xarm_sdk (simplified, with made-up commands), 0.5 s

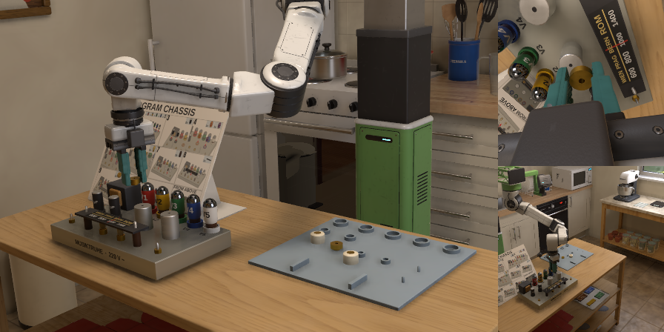R 826 -106 173, 0 0 -100, 95 -31 0, 26. Base. Camera 1754 1078 608, -71 -65 -27, -66 75 -5
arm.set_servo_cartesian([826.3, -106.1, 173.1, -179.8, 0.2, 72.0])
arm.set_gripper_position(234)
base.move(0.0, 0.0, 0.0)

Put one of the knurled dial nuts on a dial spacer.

arm.set_servo_cartesian([872.3, -218.2, 144.0, -180.1, 0.1, 103.1])
arm.set_gripper_position(181)
base.move(0.0, -0.1, 0.0)
